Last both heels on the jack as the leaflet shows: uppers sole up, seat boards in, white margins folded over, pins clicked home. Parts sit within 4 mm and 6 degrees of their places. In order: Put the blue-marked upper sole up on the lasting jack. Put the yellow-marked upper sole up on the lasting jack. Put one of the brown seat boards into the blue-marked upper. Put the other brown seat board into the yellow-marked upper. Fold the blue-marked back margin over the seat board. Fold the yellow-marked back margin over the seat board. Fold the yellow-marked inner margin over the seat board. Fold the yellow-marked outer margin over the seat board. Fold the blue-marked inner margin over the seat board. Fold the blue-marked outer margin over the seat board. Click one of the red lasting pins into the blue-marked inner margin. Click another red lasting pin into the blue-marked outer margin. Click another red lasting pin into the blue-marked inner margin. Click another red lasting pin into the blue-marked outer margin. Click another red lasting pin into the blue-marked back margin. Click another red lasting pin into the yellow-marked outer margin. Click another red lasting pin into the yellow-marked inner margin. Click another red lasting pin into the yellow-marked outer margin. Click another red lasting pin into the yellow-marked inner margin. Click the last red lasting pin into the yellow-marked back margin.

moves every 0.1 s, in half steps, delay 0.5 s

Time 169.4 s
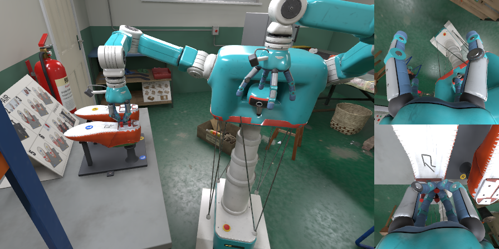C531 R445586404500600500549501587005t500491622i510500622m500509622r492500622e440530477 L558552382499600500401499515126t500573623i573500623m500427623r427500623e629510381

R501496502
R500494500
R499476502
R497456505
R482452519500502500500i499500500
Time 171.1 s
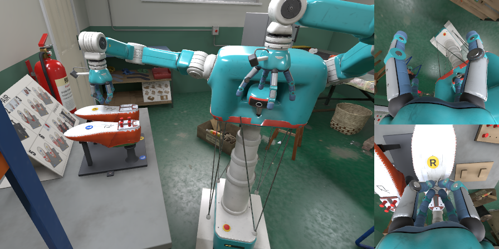C531 R419581433500600500555500584014t500487623i513500623m500514623r487500623e440549499 L558552382500600500401499515126t500573623i573500623m500427623r427500623e629510381

R441572572501504502500
R455576556500504500500
R470576535500504500500
R486562516
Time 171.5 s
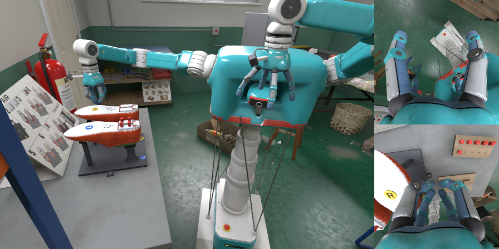C531 R402591452500600499559500581014t500487623i514500623m500514623r487500623e444556509 L558552382500600500401499515126t500573623i573500623m500427623r427500623e629510381

R497542505
R500520500
hold
hold
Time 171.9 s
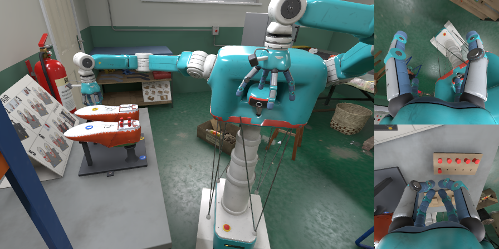C531 R390607465500600499562501579014t500487623i514500623m500514623r487500623e447562513 L558552382500600500401499515126t500573623i573500623m500427623r427500623e629510381

hold
hold
hold
hold
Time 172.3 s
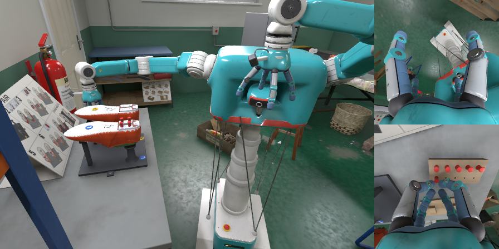C531 R389615466500600499562501578014t500487623i514500623m500514623r487500623e447565513 L558552382500600500401499515126t500573623i573500623m500427623r427500623e629510381

R500510500
R502522499
R502530501
R501530502
R500524500
R500516500t500505500i496500500m500495500r503500501
R500508500t500506500i495500500m500494500r504500501
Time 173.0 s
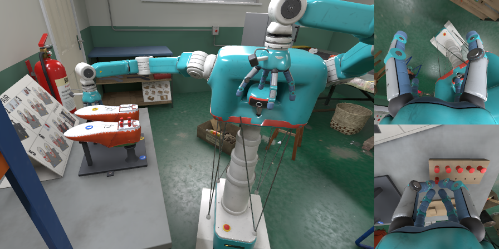C531 R389616466500600499562501578014t500487623i514500623m500514623r487500623e447566513 L558552382500600500401499515126t500573623i573500623m500427623r427500623e629510381

Rt500506500i495500500m500494500r505500500
Rt500500499i499500499m500499499r506500499
Rt500505497i494500497m500493496r505500497
Rt500511494i486500492m500484491r513500492
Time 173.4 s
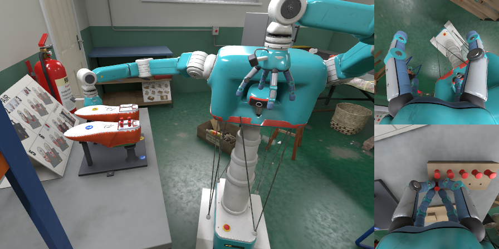C531 R389623466500600499562501578013t500487623i514500623m500514624r487500623e448568513 L558552382500600500401500515126t500573623i573500623m500427623r427500623e629510381

Rt500516491i479500487m500478486r520500487
Rt500513493i483500490m500481489r516500490
R501494502t500512493
R501474502
R502450499r515500491
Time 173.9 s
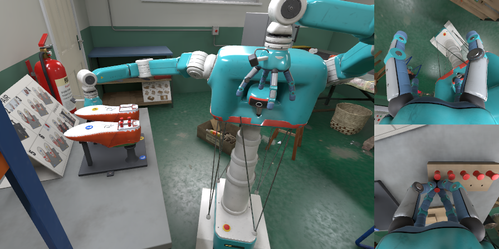C531 R389623466500600499562501578008t500490624i511500623m500511624r490500624e448569512 L558552382500600500401500515126t500573623i573500623m500427623r427500623e629510381

R505424495498504501500
R509406489500508500500
R526396474500514500500
R546394456500518500500
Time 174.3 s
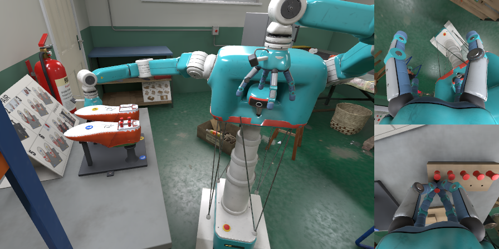C531 R389623466500600499562501578005t500491623i510500623m500510624r491500623e448569513 L558552382500600500401500515126t500573623i573500623m500427623r427500623e629510381

R563404441500520500500t500513493i483500490r516500490
R572416431502520499500t500514491i480500488m500479487r518500488
R578428427502522499500t500516490i478500486m500477485r520500486
R582436422500524500500i478500485m500476484r521500486
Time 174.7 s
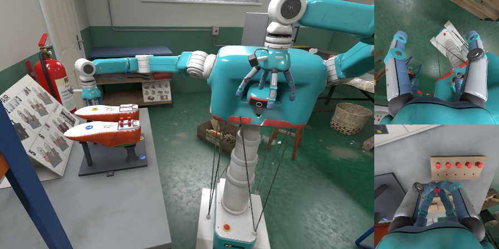C531 R390609465500600499564501576005t500491623i510500623m500510624r491500623e447562513 L558552382500600500401500515126t500573623i573500623m500427623r427500623e629510381

R586446419498524501500t500516490
R588454414498524499500
R590460413499524498500
R592466413499524498500
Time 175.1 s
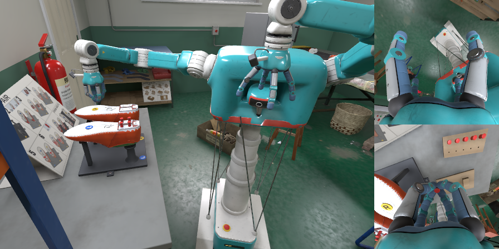C531 R403588453499600499574501567005t500491623i510500623m500510623r491500623e445556511 L558552382500600500401500515126t500573623i573500623m500427623r427500623e629510381

R592474411499524498500
R592482413499522498500
R591490415498518501500
R586502421498516501500
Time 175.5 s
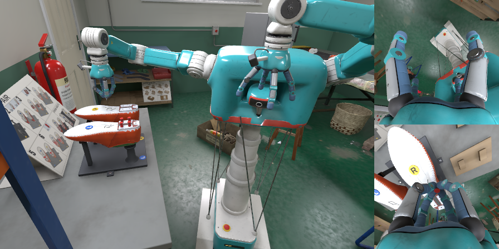C531 R422577436499600499585501553005t500492623i510500623m500510623r491500623e442550503 L558552382500600500401500515126t500573623i573500623m500427623r427500623e629510381

R567518440499514498500
R543532461499510498500
R519536480
R505532496
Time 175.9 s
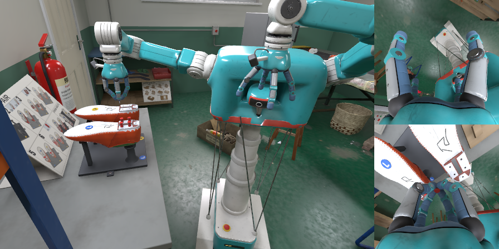C531 R443571417500600500593500538005t500492623i510500623m500510623r491500623e439538488 L558552382500600500401500515126t500573623i573500623m500427623r427500623e629510381

R501518502
hold
hold
hold
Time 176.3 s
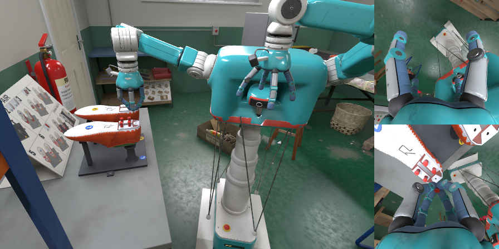C531 R457575404499600501596500528005t500492623i510500623m500510623r491500623e441527475 L558552382500600500401500515126t500573623i573500623m500427623r427500623e629510381

hold
hold
hold
R500500500
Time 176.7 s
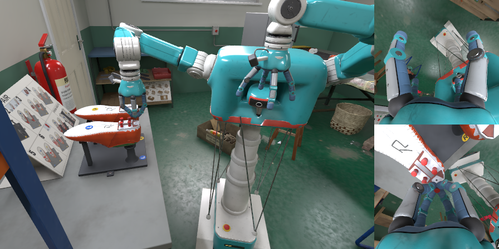C531 R458580403500600500596500527005t500492623i510500623m500510623r491500623e441527474 L558552382500600500401500515126t500573623i573500623m500427623r427500623e629510381

R498504501
R498506501499500498500
R499508502
R499508502m501476484
R501510502m501476484
R502510501m501476484
R501508502m501476484
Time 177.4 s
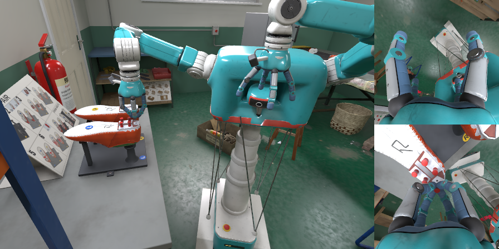C531 R458581403500600500596500527005t500492623i510500623m500510623r491500623e441527474 L558552382500600500401499515126t500573623i573500623m500427623r427500623e629510381

R501508502i478500485m501476484
R501512502m501476484
R501514502m501476484
R501516502m501476484
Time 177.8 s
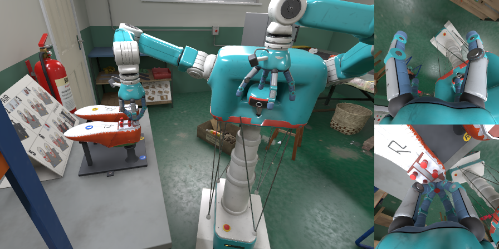C531 R458583403501600500596499527005t500492623i510500623m500510623r491500623e441528475 L558552382500600500401500515126t500573623i573500623m500427623r427500623e629510381

R499518502m501476484
R499516502i478500486m502476485
Rm502476485
Rm502476485
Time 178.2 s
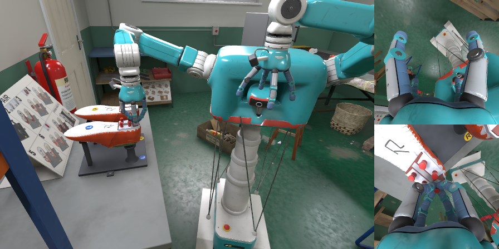C531 R458585403501600500596499527005t500492623i509500623m500510623r491500623e441528475 L558552382500600500401499515126t500573623i573500623m500427623r427500623e629510381

Rm502476484
Rt500512493i483500490m501481489r516500491
R499502502t500504498i494500497m500493497r506500497
R499498502t500499500i501500500m500501500r499500500
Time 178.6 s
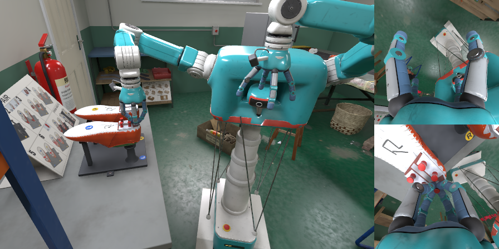C531 R458586403501600500596500527005t500492623i509500622m500510623r491500623e441528474 L558552382500600500401499515126t500573623i573500623m500427623r427500623e629510381

R499496502t500498500i502500500m500502500r498500500
Rt500497500i503500500m500503500r497500500
Rm500502499
R501492502
R499470502t500499500i500500499
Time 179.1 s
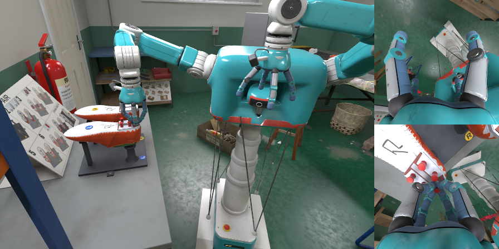C531 R458586403501600500596499527006t500491623i510500623m500510624r491500623e441528474 L558552382500600500401499515126t500573623i573500623m500427623r427500623e629510381

R494446508498498501500t500499500i500500499r499500500
R480444526500496500500i500500501
R461456546500492500500i501500501
R438478571500488500500t500499500
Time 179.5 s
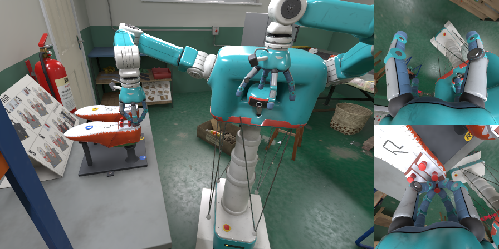C531 R458586403501600500596499527012t500488623i513500623m500513623r488500623e441528475 L558552382500600500401500515126t500573623i573500623m500427623r427500623e629510381

R423496589501486502500
R419512597501484502500
R419520597501482502500e513560577
R417526597502482501500e521544577
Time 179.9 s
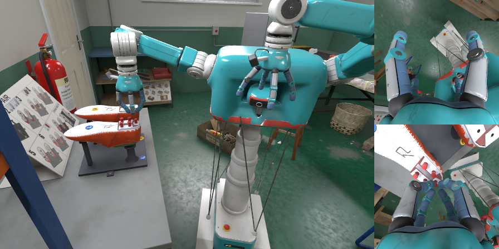C531 R455576406501600500596500530013t500487623i514500623m500514623r487500623e440529477 L558552382500600500401499515126t500573623i573500623m500427623r427500623e629510381

R419530597502482501500
R420534594501480502500
R420536594501478502500
R422540594502478499500
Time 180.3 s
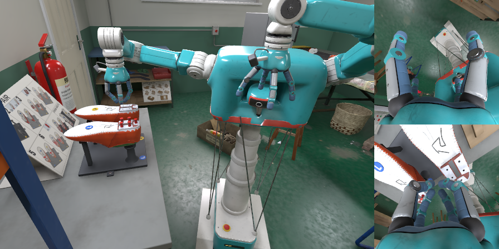C531 R440576422500600499592500539014t500486623i514500623m500514623r487500623e439546493 L558552382500600500401500515126t500573623i573500623m500427623r427500623e629510381

R423542591502478499500
R423544591501478502500
R423546589501480502500
R423548589500480500500
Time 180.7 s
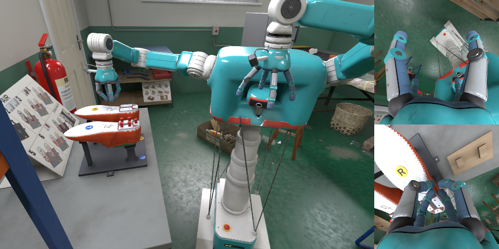C531 R420584445500600499585501553014t500486623i514500623m500514623r487500623e444556508 L558552382500600500401500515126t500573623i573500623m500427623r427500623e629511381

R425550589500480500500
R429552583501484502500
R438552575501486502500
R451546557500488500500
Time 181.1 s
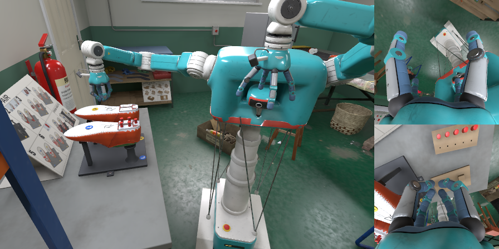C531 R403594464500600499575501566014t500486623i514500623m500514623r487500623e449562517 L558552382500600500401499515126t500573623i573500623m500427623r427500623e629511381

R465540539500492500500
R482532519
R495528505501498502500
R500516500
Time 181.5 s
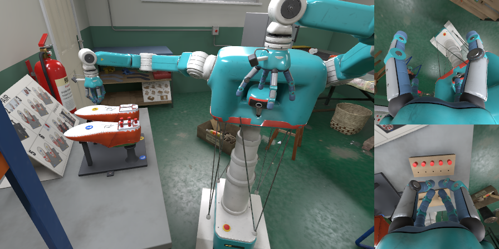C531 R386605483500600499566501575014t500486623i514500623m500514623r487500623e450563519 L558552382500600500401499515126t500573623i573500623m500427623r427500623e629511381

hold
hold
hold
hold
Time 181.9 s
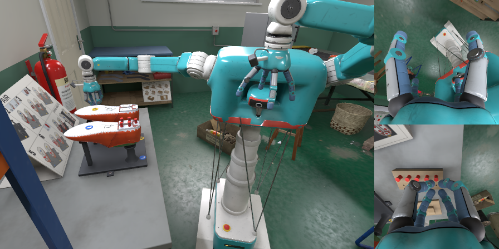C531 R379613490500600499563501578014t500486623i514500623m500514623r487500623e449565516 L558552382500600500401499515126t500573623i573500623m500427623r427500623e629511381

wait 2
R502510499
R502522499499500498500
R502528499
R502528499
R500524500
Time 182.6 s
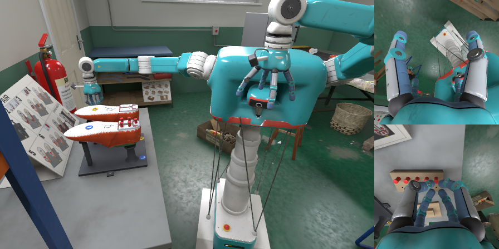C531 R379615490499600499562501578014t500486623i514500623m500514623r487500623e449566516 L558552382500600500401500515126t500573623i573500623m500427623r427500623e629511381

R500516500t500505500i495500500m500496500r504500500
R500508500t500506500m500495500r505500500
Rt500506500i494500500m500495500r505500500
Rt500501499i498500499m500499499r502500499
